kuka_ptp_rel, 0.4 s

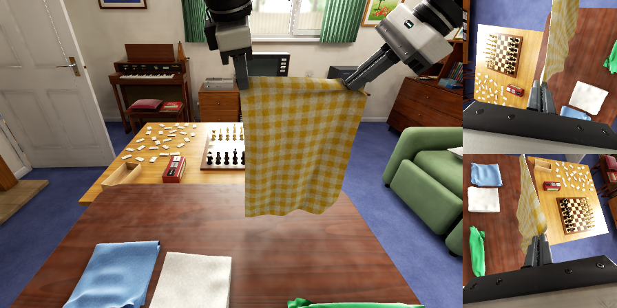R joints 105 48 -70 72 108 -89 -66, 553 -241 1204, 34 50 -80, 92 1 40, 2. L joints 139 0 -128 61 -39 67 133, 552 -23 1205, 39 -18 -90, -92 0 -40, 2. Torso joints 402. Base. Head 0 31. Camera 130 0 1298, 85 0 -52, 0 -100 0

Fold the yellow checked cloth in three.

R: PTP_REL {A1 -1.06, A2 -2.63, A3 0.23, A4 -3.84, A5 -2.57, A6 4.08, A7 -3.69}
R: GRIP(3.3)
L: PTP_REL {A1 -3.37, A2 0.80, A3 2.13, A4 -2.50, A5 -6.20, A6 -2.45, A7 -0.16}
L: GRIP(3.9)
SET_torso({t1 -0.9})
